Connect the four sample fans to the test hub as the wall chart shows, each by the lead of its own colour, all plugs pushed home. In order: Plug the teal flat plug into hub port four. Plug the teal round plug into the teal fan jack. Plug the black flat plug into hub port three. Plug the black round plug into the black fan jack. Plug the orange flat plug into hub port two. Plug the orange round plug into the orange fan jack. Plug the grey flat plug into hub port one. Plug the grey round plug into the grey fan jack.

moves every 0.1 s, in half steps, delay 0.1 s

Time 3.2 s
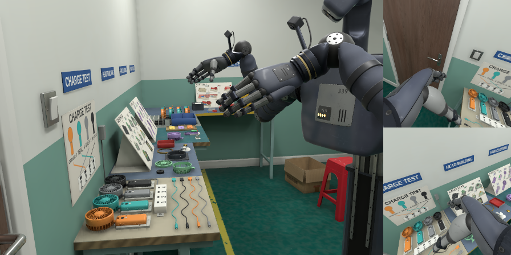C512 R509517574450566444423496564096t515488623i521606624m504606625r487607622l472604602e583560603 L528522426446563555574506567096t515512623i521394624m504394625r487393622l472396602e605542360

hold
B500500498
B500500493
B500500485
B500500477
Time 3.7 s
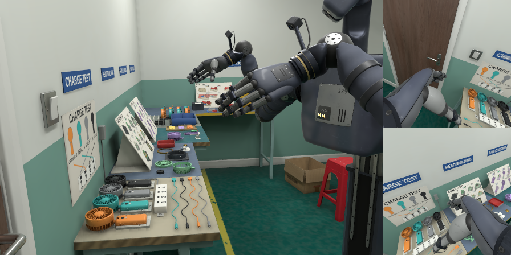C512 R511517576449566445424496565096t515488623i521606624m504606625r487607622l472604602e585560604 L527523428447563556576506565096t515512623i521394624m504394625r487393622l472396602e602542361

R501500503 B500500471
L499500502 B500500464
B500500458
R502500501 B500500452
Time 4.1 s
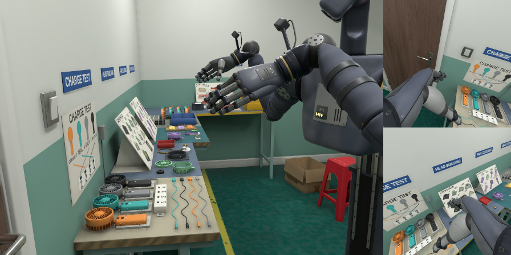C512 R521517589443566451432496573096t515488623i521606624m504606625r487607622l472604602e598560608 L521523440453563562582506557096t515512623i521394624m504394625r487393622l472396602e589543364

B500500446
B500500440
L501498503 B500500436
R502500501 B500500432
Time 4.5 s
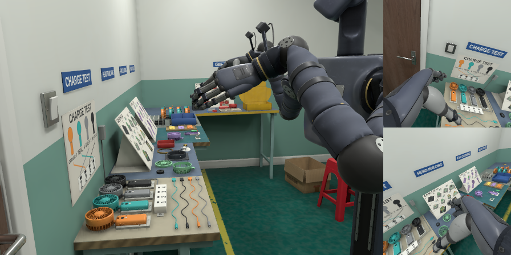C512 R541517607435566462446496584096t515488623i521606624m504606625r487607622l472604602e620560612 L514522460465563569591506541096t515512623i521394624m504394625r487393622l472396602e567542374

B500500428
R502500501 L500500500 B500500424
B500500421
B500500419
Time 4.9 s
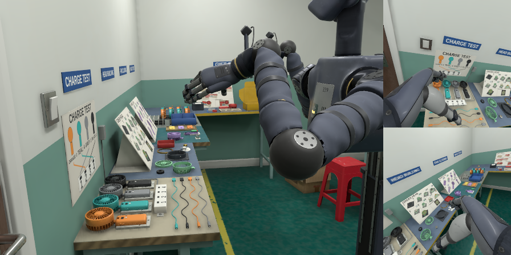C512 R570517624428566478467496594096t515488623i521606624m504606625r487607622l472604602e648560611 L511522488482563575598506519096t515512623i521394624m504394625r487393622l472396602e542542392

B500500418
B500500418
B500500417
B500500417
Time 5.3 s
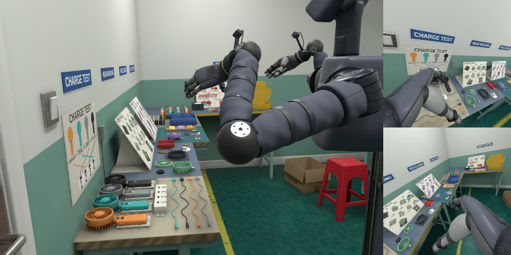C512 R606517635425566496491496600096t515488623i521606624m504606625r487607622l472604602e678560603 L514522518501563577600506494096t515512623i521394624m504394625r487393622l472396602e520542417

B500500418
B500500421
B500500423
B500500426
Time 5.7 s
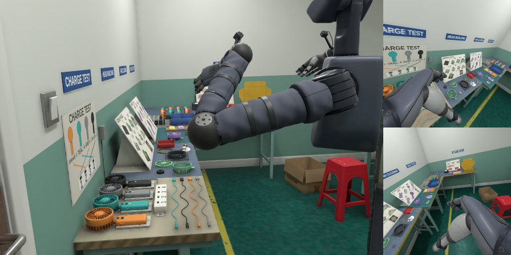C512 R643517636426566515516496599096t515488623i521606624m504606625r487607622l472604602e705560587 L525522546520563575595506470096t515512623i521394624m504394625r487393622l472396602e506542446

B500500429
B500500434
B500500439
B500500444
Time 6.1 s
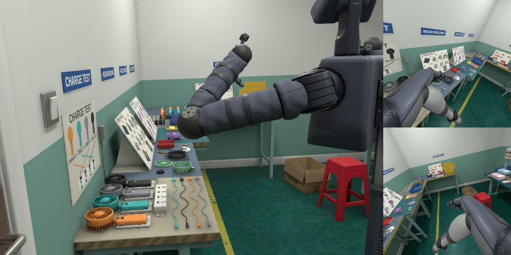C512 R673517631431566530536496593096t515488623i521606624m504606625r487607622l472604602e723560570 L539522566535563569587506451096t515512623i521394624m504394625r487393622l472396602e500542472

B500500449
B500500455
R497500501 B500500461
L499500497 B500500468
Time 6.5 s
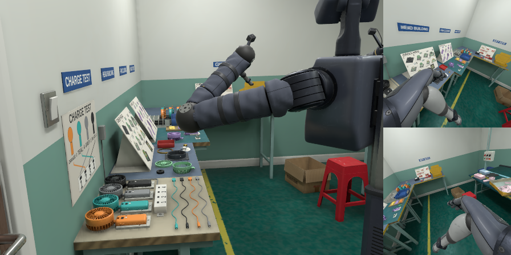C512 R693517623436566539549496587096t515488623i521606624m504606625r487607622l472604602e734560556 L551522578545563563579506439096t515512623i521394624m504394625r487393622l472396602e499542491

B500500475
R498498499 B500500482
R497498501 L496500498 B500500489
B501500496
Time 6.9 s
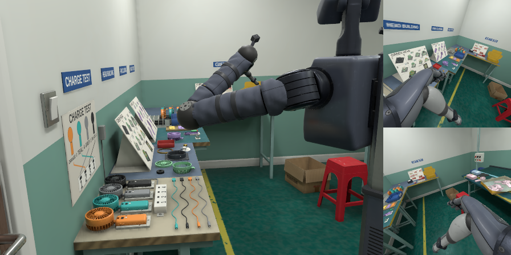C512 R700517619438566543554496584096t515488623i521606624m504606625r487607622l472604602e738560550 L556522582548563561575506434096t515512623i521394624m504394625r487393622l472396602e499542498

R498500499 B509500500
B522500501
B536500501
B547500501
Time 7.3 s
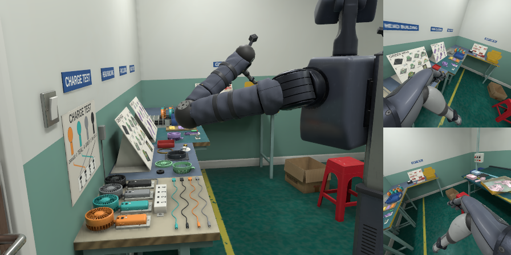C512 R697517623438566543554495584096t515488623i521606624m504606625r487607622l472604602e735560553 L553522586548563561575506434096t515512623i521394624m504394625r487393622l472396602e497542502

B554500501
L498502504 B558500501
B557500501
B552500501
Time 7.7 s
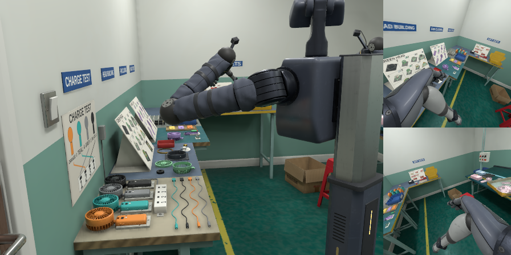C512 R680517647438566543554496584096t515488623i521606624m504606625r487607622l472604602e718560577 L536523610548563561575505435096t515512623i521394624m504394625r487393622l472396602e480542525

B543500501
B531500501
B516500501
B505500502
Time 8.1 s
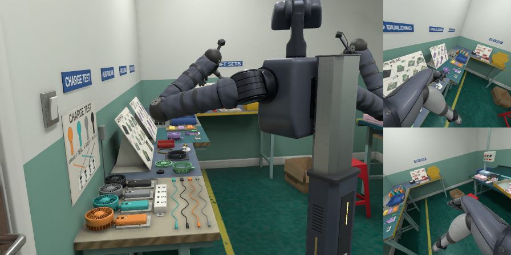C512 R671518660438567542553496584096t515488623i521606624m504606625r487607622l472604602e710560589 L527523622548563560576505435096t515512623i521394624m504394625r487393622l472396602e471542536

B500500509
B499500519
R496500503 B499500530
B500500539
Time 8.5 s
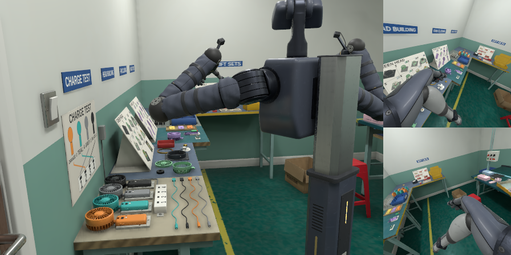C512 R665517662436566539549496587096t515488623i521606624m504606625r487607622l472604602e706560595 L523522617545563563579506439096t515512623i521394624m504394625r487393622l472396602e471542529

R495500502 L496500498 B500500548
B500500555
B500500562
L498500499 B500500568
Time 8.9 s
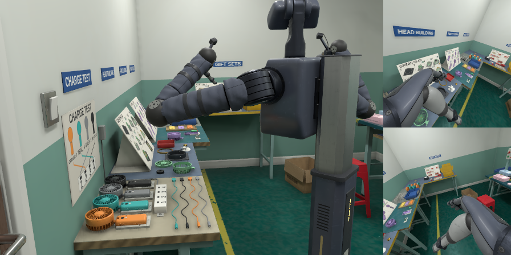C512 R641517671430566528534496594096t515488623i521606624m504606625r487607622l472604602e694560611 L509522602534563570588506453096t515512623i521394624m504394625r487393622l472396602e473542508

B500500573
B500500576
R498498499 L499500497 B500500578
B500500579
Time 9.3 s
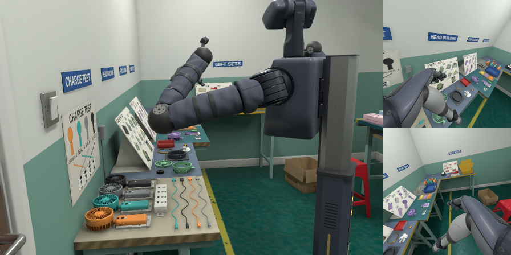C512 R611517676426566513514496599096t515488623i521606624m504606625r487607622l472604602e678560625 L496523582519563575596505471096t515512623i521394624m504394625r487393622l472396602e478543486

B500500579
B500500577
B500500574
B500500570
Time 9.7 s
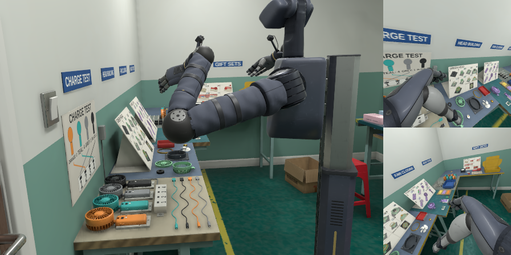C512 R572517673425566493488496599096t515488623i521606624m504606625r487607622l472604602e646559644 L485523551498563577600506498096t515512623i521394624m504394625r487393622l472396602e496543451

B500500564
R503500499 L502500501 B500500557
B500500549
B500500541
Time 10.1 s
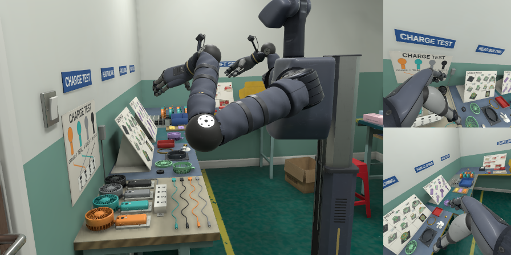C512 R549517666427566481472496596096t515488623i521606624m504606625r487607622l472604602e629559649 L483523532486563576599506514096t515512623i521394624m504394625r487393622l472396602e508543436

R502500501 B500500532
B500500522
R502500501 L501498503 B500500512
R504500502 L500498504
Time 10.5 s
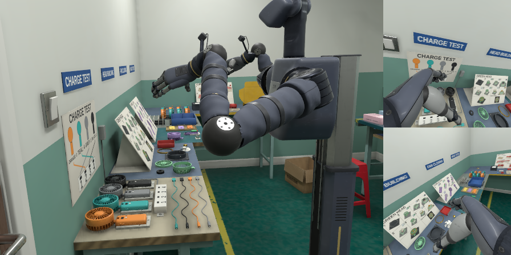C512 R537517660429566475463496593096t515488623i521606624m504606625r487607622l472604602e616559651 L483522521479563575597506523096t515512623i521394624m504394625r487393622l472396602e518543427

hold
hold
hold
hold
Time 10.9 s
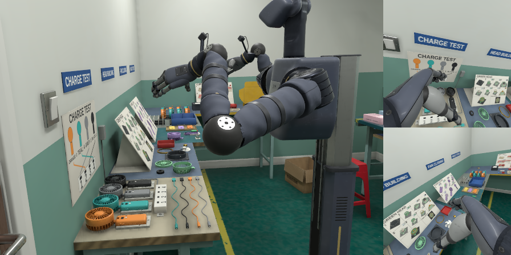C512 R537517660429566475463496593096t515488623i521606624m504606625r487607622l472604602e616560651 L483522522479563574597506523096t515512623i521394624m504394625r487393622l472396602e518542427

Rm500499500
Ri498500500m500488501r500494501l500499500
Ri496500500m500457488r500467498l502482507
Ri495500500m502442464r502438474l505451500
Rm502454454r502443453l507437475
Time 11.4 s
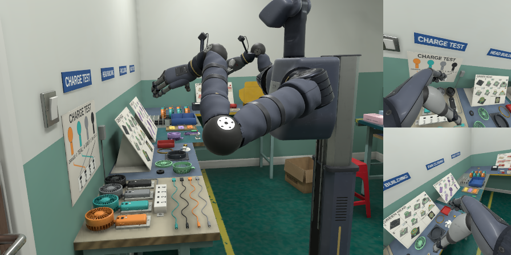C512 R537517660429566475463496593089t515488623i518605624m504578621r487586622l473595606e616560651 L483522522479563575597506523096t515512623i521394624m504394625r487393622l472396602e518542427

Ri498500500m502478464r503467451l505454453
Rr502492471l503482460
Rm500498493l500499479
Rm500500495l501500496
